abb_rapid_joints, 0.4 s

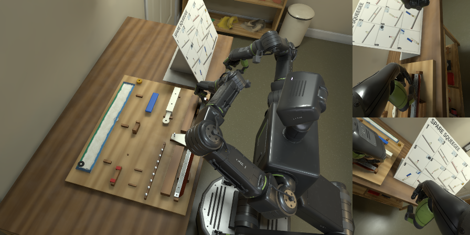R joints 144 93 -85 140 -78 110 -123, 257 -346 89, 0 1 -100, 98 -20 0, 7, tips 17 31 106, 18 63 108, 6 43 74, -10 40 66, -22 39 60. L joints 121 -7 -88 99 79 -80 55, 359 -166 45, 26 26 -93, -66 75 3, 0, tips 17 -35 106, 19 -54 108, 7 -44 67, -10 -42 59, -22 -40 54. Torso joints 199. Base. Camera 289 621 945, 13 -59 -79, -96 -27 4
T_ROB_R: MoveAbsJ [143.9,93.3,-84.6,139.8,-77.7,110.2,-123.2], vmax, fine, tool0;
T_ROB_R: g_MoveTo 7.3;
T_ROB_R: Set_thumb [17.4,31.0,106.2];
T_ROB_R: Set_index [17.7,63.2,107.6];
T_ROB_R: Set_middle [6.4,43.5,74.3];
T_ROB_R: Set_ring [-10.2,40.2,65.9];
T_ROB_R: Set_little [-21.6,39.1,59.5];
T_ROB_L: MoveAbsJ [121.1,-7.1,-88.4,98.7,79.4,-80.1,54.8], vmax, fine, tool0;
T_ROB_L: g_MoveTo 0.0;
T_ROB_L: Set_thumb [17.3,-34.9,106.2];
T_ROB_L: Set_index [19.3,-53.8,107.8];
T_ROB_L: Set_middle [6.5,-43.8,66.9];
T_ROB_L: Set_ring [-10.3,-41.7,59.5];
T_ROB_L: Set_little [-21.6,-40.5,54.0];
Set_torso [199.0];
Set_base [0.0,0.0,0.0];

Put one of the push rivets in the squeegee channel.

T_ROB_R: g_MoveTo 7.9;
T_ROB_R: Set_thumb [17.4,31.0,106.6];
T_ROB_R: Set_index [17.6,63.0,107.4];
T_ROB_R: Set_middle [6.3,43.7,74.0];
T_ROB_R: Set_ring [-10.3,40.2,65.7];
T_ROB_R: Set_little [-21.5,39.3,58.8];
T_ROB_L: MoveAbsJ [120.9,-7.1,-88.6,99.0,79.1,-80.0,55.2], vmax, fine, tool0;
T_ROB_L: Set_thumb [17.6,-37.9,104.8];
T_ROB_L: Set_index [19.8,-50.9,106.0];
T_ROB_L: Set_middle [6.5,-43.8,66.7];
T_ROB_L: Set_ring [-10.5,-41.9,59.2];
T_ROB_L: Set_little [-21.0,-40.2,54.4];
